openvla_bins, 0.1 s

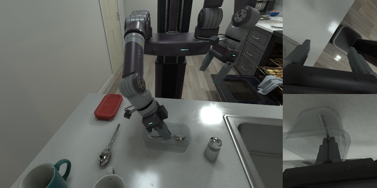R 90 147 511, 52 77 37, 14 -51 85, 5. L 294 -86 611, -28 78 56, -22 -62 76, 94. Camera 450, -5 -82 -58

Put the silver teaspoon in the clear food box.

128 129 129 128 128 128 1 128 128 128 128 128 128 255
